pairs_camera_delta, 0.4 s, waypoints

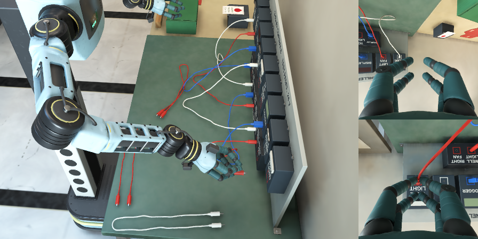R 160 144 1036, 85 39 36, 8 -76 64, 2, tips 18 -9 131, 19 10 131, -19 6 131, -19 -6 131. L 0 -492 1574, 89 5 44, -27 -74 62, 18, tips 18 18 131, 19 -17 131, -19 -17 131, -19 17 131. Base. Camera 1112, 0 -65 -76

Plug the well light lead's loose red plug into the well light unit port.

R: position x=+47 y=+7 z=+1 rotation rx=+0.0 ry=+0.1 rz=+0.2 grip=-2 thumb thumb_x=+0 thumb_y=+6 thumb_z=-3 index index_x=+0 index_y=-10 index_z=-3 middle middle_x=+0 middle_y=-9 middle_z=-4 ring ring_x=+0 ring_y=+9 ring_z=-4 | L: position x=+0 y=+0 z=+0 rotation rx=+0.0 ry=+0.0 rz=+0.0 grip=+1 thumb thumb_x=+0 thumb_y=+0 thumb_z=+0 index index_x=+0 index_y=-1 index_z=+0 middle middle_x=+0 middle_y=+0 middle_z=+0 ring ring_x=+0 ring_y=+0 ring_z=+0 | base forward=+0 left=+0 turn_left=+0.0
